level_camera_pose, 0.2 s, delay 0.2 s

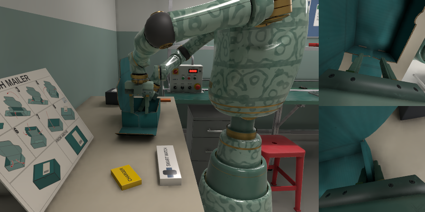R -92 340 1132, -46 89 3, 7 0 100, 13. L -81 280 902, -2 100 1, 100 2 -6, 49. Base. Camera 361, 0 28 96, 100 -1 0
R477585533454589503507500600013 L480570476498600501600502494049 B500500500

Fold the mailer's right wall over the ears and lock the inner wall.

R476589534452587504507499600000 L480573475499600500600501494051
